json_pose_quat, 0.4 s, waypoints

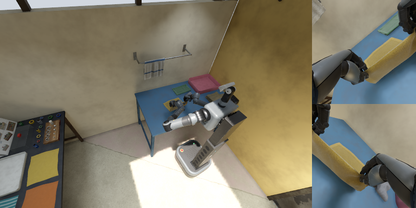R 507 -50 138, 6 -1 -100, 99 11 6, 0, tips 17 43 123, 25 59 124, 6 58 124, -13 54 121. L 505 157 141, 7 -1 -100, -99 10 -7, 1, tips 17 -41 123, 25 -58 124, 6 -59 125, -13 -53 121. Base. Camera -345 946 1469, 56 -35 -75, -48 -87 5
{"right": {"position": [0.507, -0.050, 0.138], "rotation": [0.025, 0.669, 0.743, 0.018], "gripper": 0.000, "thumb": [0.017, 0.043, 0.123], "index": [0.025, 0.059, 0.124], "middle": [0.006, 0.058, 0.124], "ring": [-0.013, 0.054, 0.121]}, "left": {"position": [0.505, 0.157, 0.141], "rotation": [0.021, -0.670, 0.742, -0.026], "gripper": 0.001, "thumb": [0.017, -0.041, 0.123], "index": [0.025, -0.058, 0.124], "middle": [0.006, -0.059, 0.125], "ring": [-0.013, -0.053, 0.121]}, "base": [0.000, 0.000, 0.000]}

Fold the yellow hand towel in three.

{"right": {"position": [0.550, -0.050, 0.162], "rotation": [0.017, 0.669, 0.743, 0.014], "thumb": [0.023, 0.080, 0.101], "index": [0.023, 0.039, 0.115], "middle": [0.006, 0.046, 0.119], "ring": [-0.014, 0.054, 0.120]}, "left": {"position": [0.549, 0.157, 0.165], "rotation": [0.016, -0.670, 0.742, -0.021], "gripper": 0.000, "thumb": [0.023, -0.077, 0.102], "index": [0.023, -0.038, 0.114], "middle": [0.006, -0.046, 0.119], "ring": [-0.014, -0.054, 0.121]}}
